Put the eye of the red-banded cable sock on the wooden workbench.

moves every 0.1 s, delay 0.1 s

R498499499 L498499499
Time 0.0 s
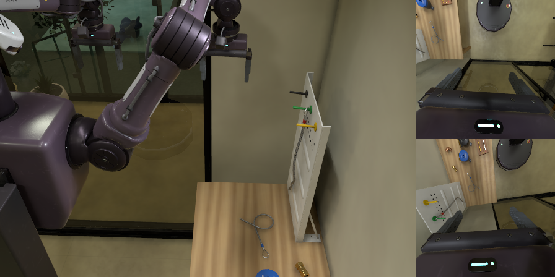C540 R514646489500600500401500510110e489580417 L422648510500600500401500510110e355574453

R502502500503499500500
R509508503507499499500
R515514506511498498500
R519517509514498497500 L500500497
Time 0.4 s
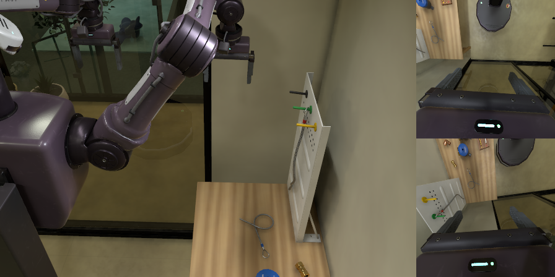C540 R518650491501600509400500508110e495585411 L421648511500600500401500510110e355575453

R520520512516499495500
R520521514517501493487
R520521514516503492500
R521522513514505491489
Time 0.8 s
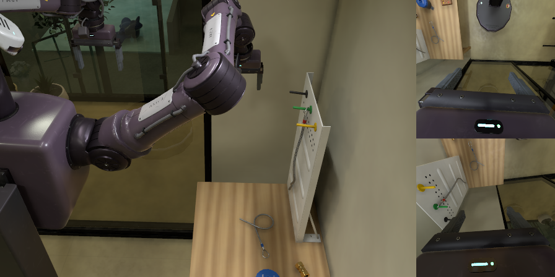C540 R528660497510594533401507510097e506598400 L422648510500600500401500510110e355575453

R521522511513508490500
R522522509513510490490
R521521507512511491500e506515492
R520520505511513492491
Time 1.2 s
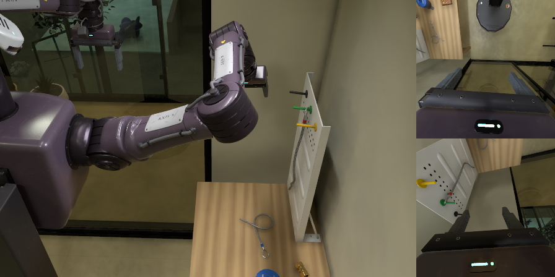C540 R538670503528583548405517526075e510608395 L422648510500600500401500510110e355575453

R519518504511513493500
R516516504512513493491 L498499499
R514515505512513494500
R513514505512513494492
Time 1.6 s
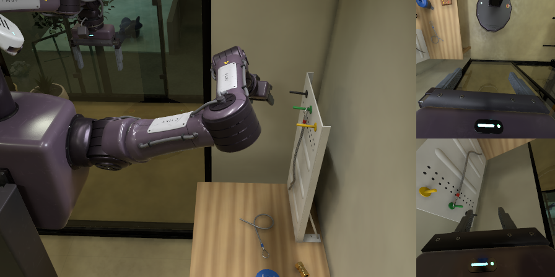C540 R546678506546571554414519548057e512612395 L422648510500600500401500510110e355575453

R511513505512513494500
R509511505513512495491
R508511505513512495500
R507510504512512494495
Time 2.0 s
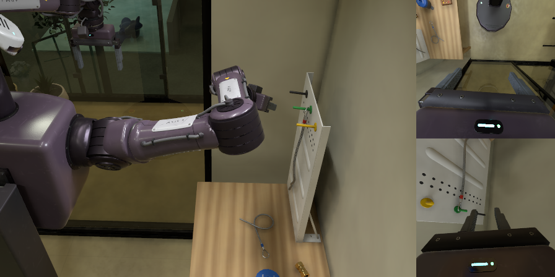C540 R551684509562556556427514567040e516617398 L422648510500600500401500510110e355575453

R506509504512512493500
R506508503512512493500
R506508502510513493500
R507507501509514492500
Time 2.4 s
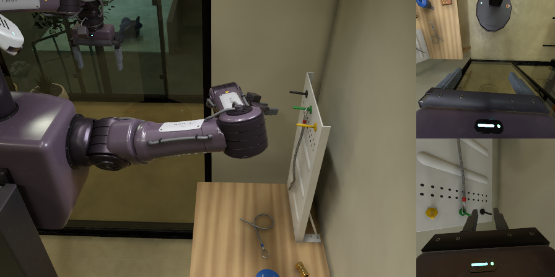C540 R554688511577540550442508581035e520627404 L422648510500600500401500510110e355575453

R508506499508515492500
R508505497506515492500
R508504496505516492500
R509504495504517493500
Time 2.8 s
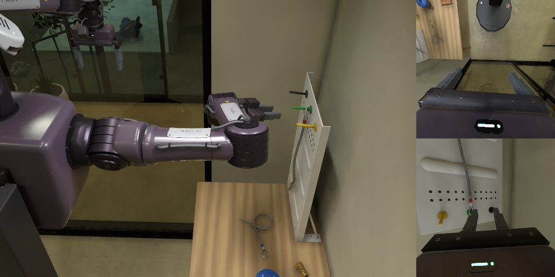C540 R559692510591525534464505593035e522642412 L422648510500600500401500510110e355575453

R509503494503517495500
R509502493503517496500
R508502493502517497500
R506501494502515498500
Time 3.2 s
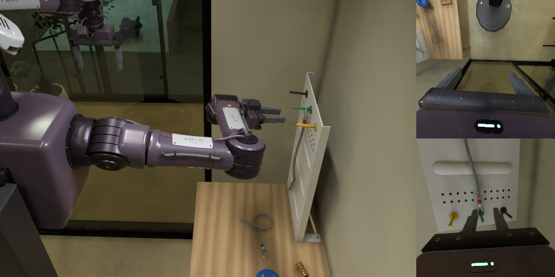C540 R564694509598519509490502599035e520658420 L422648510500600500401500510110e355575453

R503501496502512499500
R502499497502509499500
R500498497501505499500
hold
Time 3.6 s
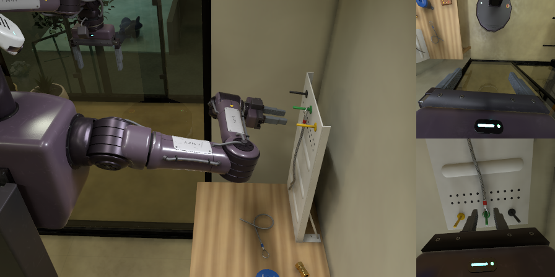C540 R566694508598517496504500600035e519663425 L422648510500600500401500510110e355574453

R498499498
hold
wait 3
R497497497
hold
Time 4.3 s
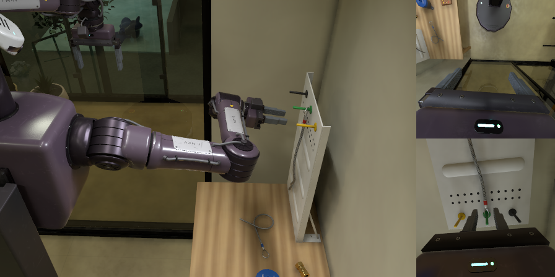C540 R566695508598517496504500600035e519664424 L422648510500600500401500510110e355575453

hold
hold
R498498498
hold
R505499498
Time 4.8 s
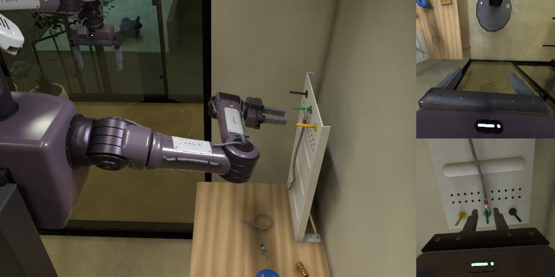C540 R565694507598517496504500600035e519664424 L422648510500600500401500510110e355575453

R514501497
R521502497
R524503497
R524503497
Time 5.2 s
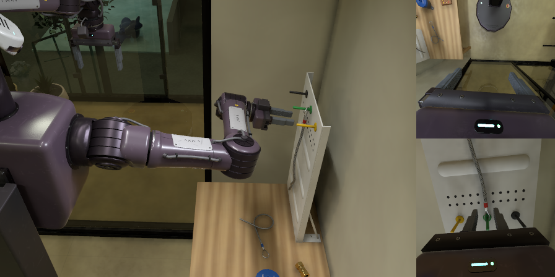C540 R574696507598517496504500600035e520659425 L422648510500600500401500510110e355575453

R522503497
R518501497
R512500498
R506499498
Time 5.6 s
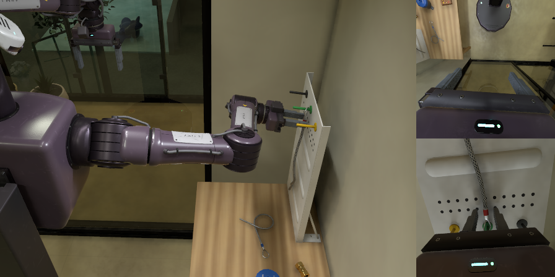C540 R583697507598517496504500600035e520656426 L422648510500600500401500510110e355574453

hold
hold
R498499498500500500464
hold
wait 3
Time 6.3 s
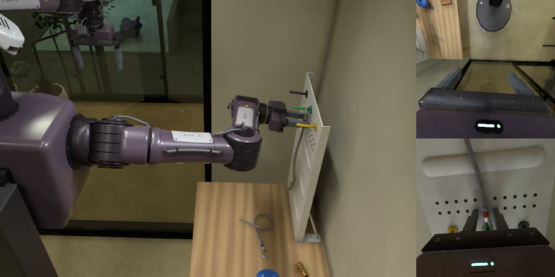C540 R584697507598517496504500600035e520656426 L422648510500600500401500510110e355574453

hold
hold
hold
hold
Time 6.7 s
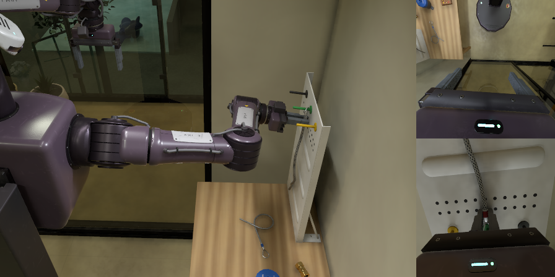C540 R584697507598517496504500600010e520656426 L422648510500600500401500510110e355574453

hold
R493495498
R487492499
R480492500
R473494499
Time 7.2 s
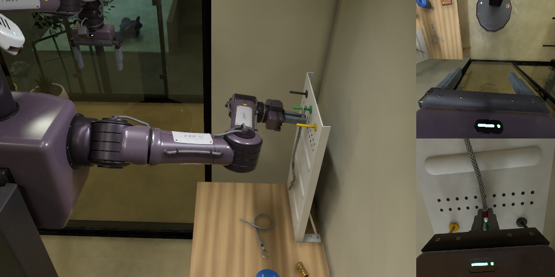C540 R580695507598517496504500600010e520657425 L422648510500600500401500510110e355574453

R470494499
R471494499
R476495499
R480496499500501500500
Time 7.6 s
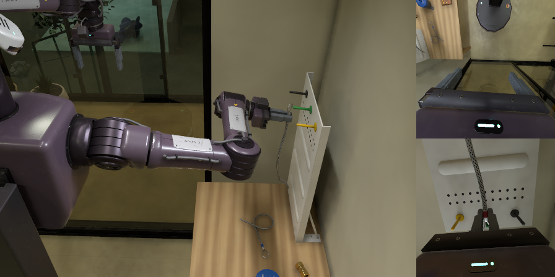C540 R568694507598517496504500600010e519662424 L422648510500600500401500510110e355574453

R489497499
R496498498
R498498498
hold
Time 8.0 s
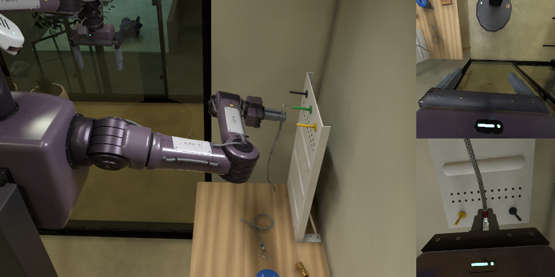C540 R565693508598517495505500600010e518664424 L422648510500600500401500510110e355575453

hold
hold
hold
hold
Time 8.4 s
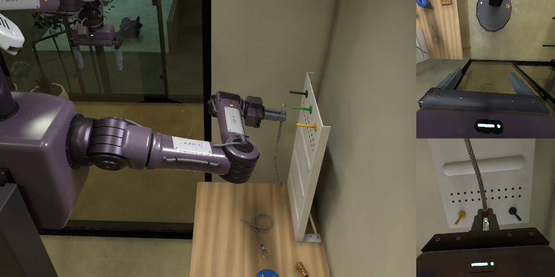C540 R565693508598517495505500600010e518664424 L422648510500600500401500510110e355575453

hold
hold
hold
hold
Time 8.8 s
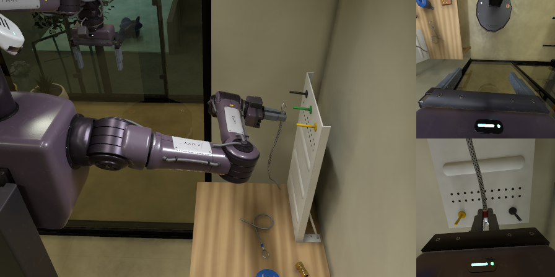C540 R565693508598517495505500600010e518664424 L422648510500600500401500510110e355575453

hold
hold
hold
hold
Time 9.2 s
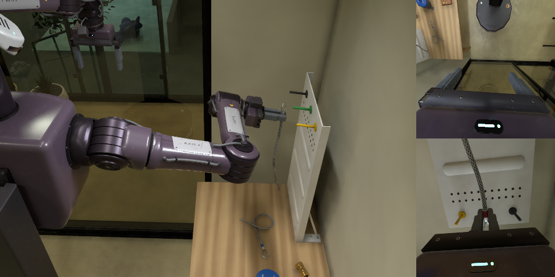C540 R565693508598517495505500600010e518664424 L422648510500600500401500510110e355575453

hold
hold
hold
hold
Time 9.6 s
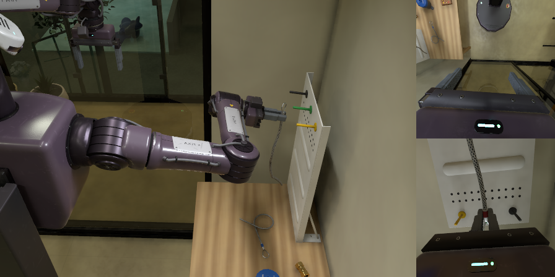C540 R565693508598517495505500600010e518664424 L422648510500600500401500510110e355575453

hold
hold
hold
hold
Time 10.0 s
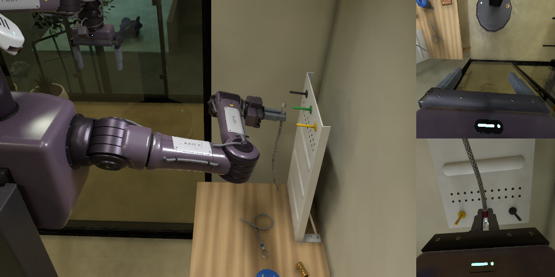C540 R565693508598517495505500600010e518664424 L422648510500600500401500510110e355575453

hold
hold
hold
hold
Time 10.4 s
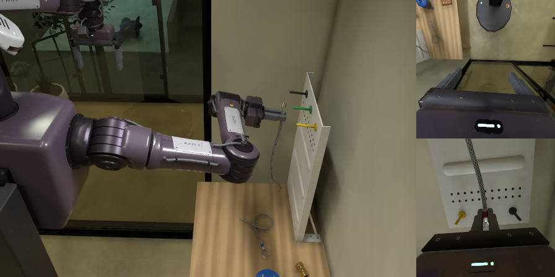C540 R565693508598517495505500600010e518664424 L422648510500600500401500510110e355575453

hold
hold
hold
hold
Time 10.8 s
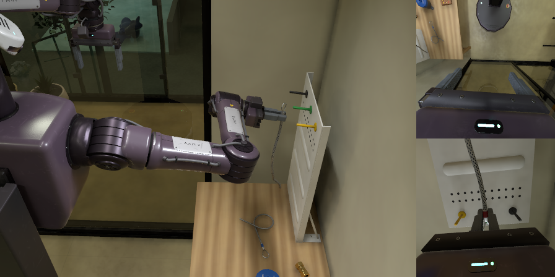C540 R565693508598517495505500600010e518664424 L422648510500600500401500510110e355575453

hold
R487502500503499502500
R474507502506499505500
R465512502509499507500
R461515501511500510500e489528499
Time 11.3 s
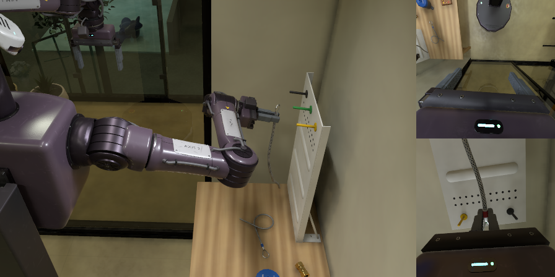C540 R556697509597525499504492600010e517669423 L422648510500600500401500510110e355575453

R461518500511501512500
R463521498511502513500
R467523496511502513500
R471524494510503514500
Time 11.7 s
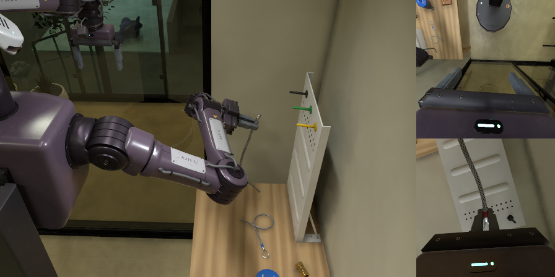C540 R540707509590543502509476597010e510682420 L422648510500600500401500510110e355574453

R473526492509504514500
R475528491508505514500
R477529490507506515500
R479530489507507515500
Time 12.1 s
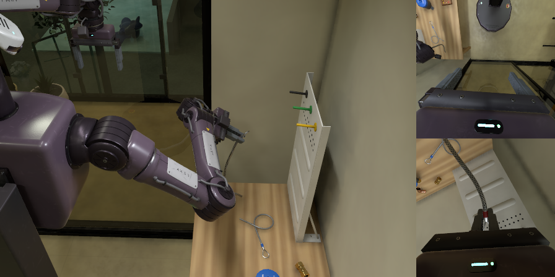C540 R529719505578563502523468592010e501694416 L422648510500600500401500510110e355574453

R482532487506508514500
R484534486505508514500
R485535484505508514500
R487536482505509514500
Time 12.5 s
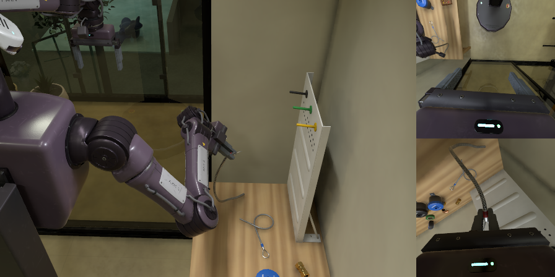C540 R522735499562578500541468585010e490703410 L422648510500600500401500510110e355574453

R489537480504510514500
R491538479503511513500
R492539478503512512500
R493539477504512512500
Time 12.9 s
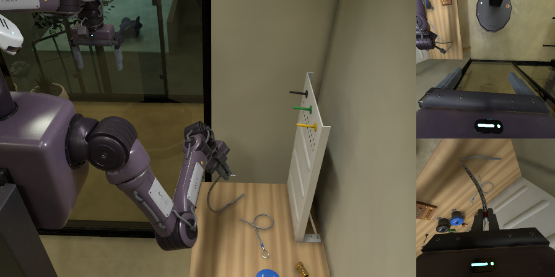C540 R519752490544590495561474574010e477710404 L422648510500600500401500510110e355574453

R494540475504512512500
R495540473504513511500
R496541472504513510500
R498541473505513509500
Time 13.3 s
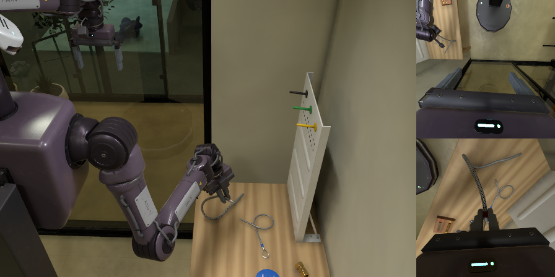C540 R517771479526596494579482559010e462714401 L422648510500600500401500510110e355575453

R498541473505514508500e475505502
R498540474506515508500e478504505
R499538476507515508500
R499538477507514507500
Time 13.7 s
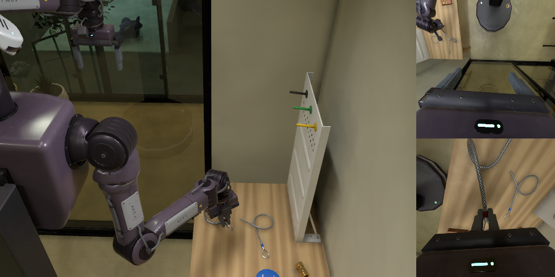C540 R517790468512599498592490538010e450716403 L422648510500600500401500510110e355575453

R500536480507514506500
R500533483507514505500
R499528487507512504500
R499523490507510504500
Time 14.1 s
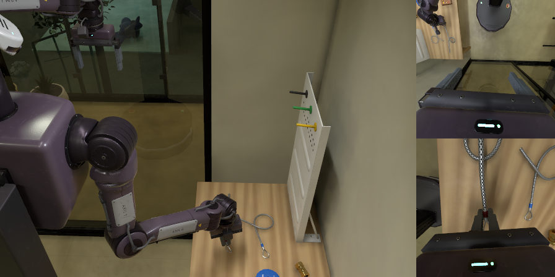C540 R517805460504600508598495518010e445717409 L422648510500600500401500510110e355575453

R499518493506508504500
R500514495505507503500e504500508
R500510496505506502500e505500505
R500507498504504501500
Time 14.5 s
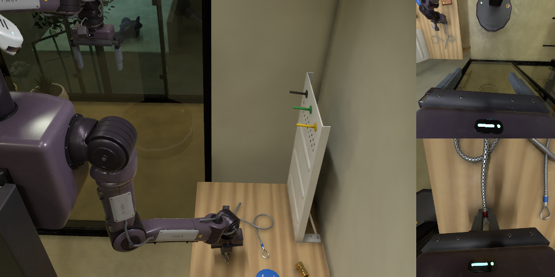C540 R517812458500599516600499506010e445717413 L422648510500600500401500510110e355575453

R499503499502502501500
hold
R499500499
hold
R499500499500500500528
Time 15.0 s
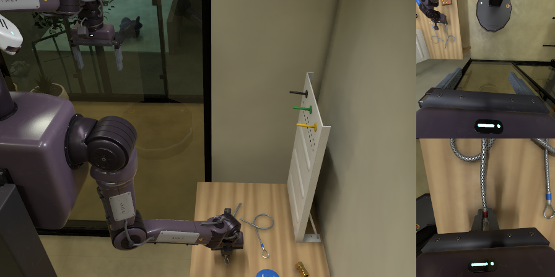C540 R517813458499598518600500504010e446717414 L422648510500600500401500510110e355575453

hold
hold
hold
hold
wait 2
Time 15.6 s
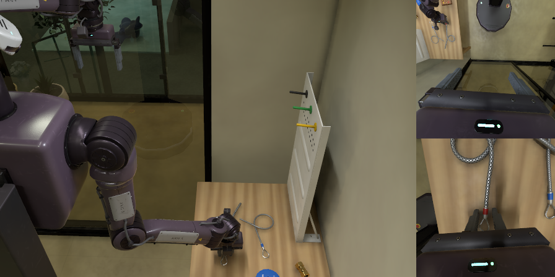C540 R517813458499598518600500504038e446717414 L421648510500600500401500510110e355575453

hold
R500498500
R500489499
R499476499500500500510
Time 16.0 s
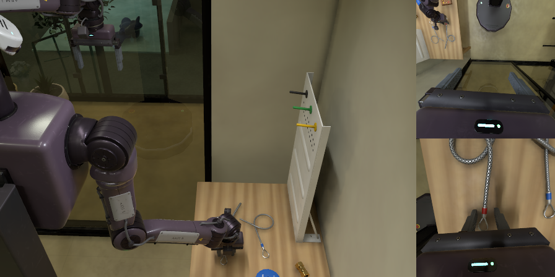C540 R517811458499598517600500504038e445717414 L422648510500600500401500510110e355575453

R499464499
R498460500
R498474500e494500501
R499491500e505501494
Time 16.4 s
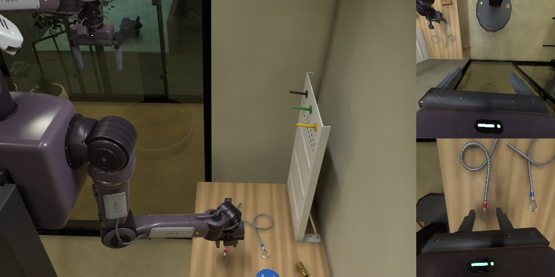C540 R517797458499598518600500504048e439717415 L421648510500600500401500510110e355575453

R500495499500500500511e507500493
R500480499e498499502
R499465500e491499513
R498474500e495500510
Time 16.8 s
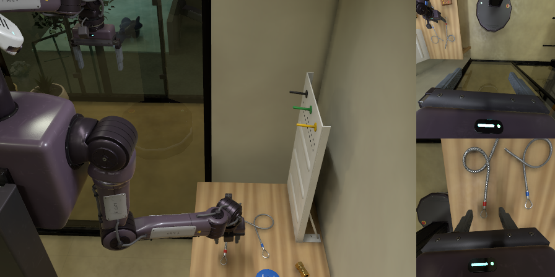C540 R517789458500598518600500504059e438717415 L422648510500600500401500510110e355575453

Re504501500
R499497499500500500507
R500488499
R499479500
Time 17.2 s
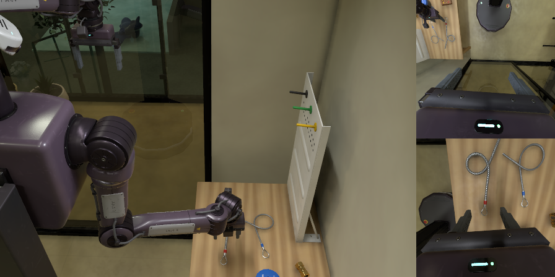C540 R517785458500598518600499504066e437717417 L422648510500600500401500510110e355575453

R498484499
hold
hold
hold
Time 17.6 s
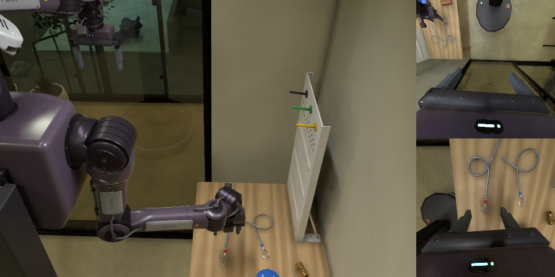C540 R517781458500598517600500504066e436717420 L421648510500600500401500510110e355575453

R500499499
hold
R500499500
R500499500
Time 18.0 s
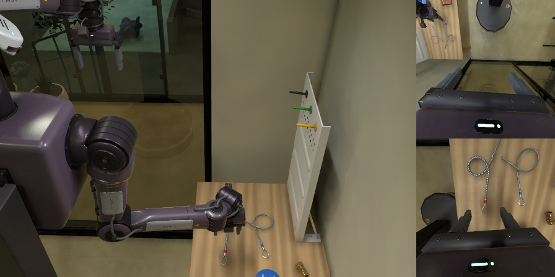C540 R517781458500598517600500504066e436717420 L422648510500600500401500510110e355575453

R500499500
hold
hold
hold
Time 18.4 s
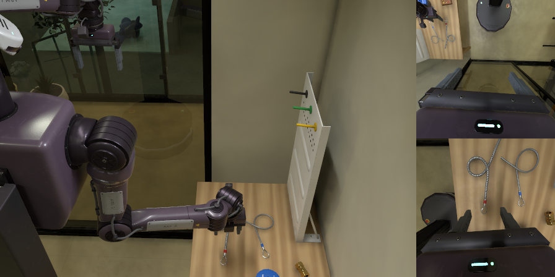C540 R517781458500598517600500504066e437717420 L422648510500600500401500510110e355575453

hold
hold
hold
hold
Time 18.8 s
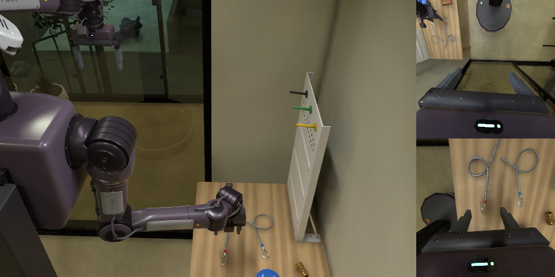C540 R517781458500598517600500504066e437717420 L422648510500600500401500510110e355575453

done
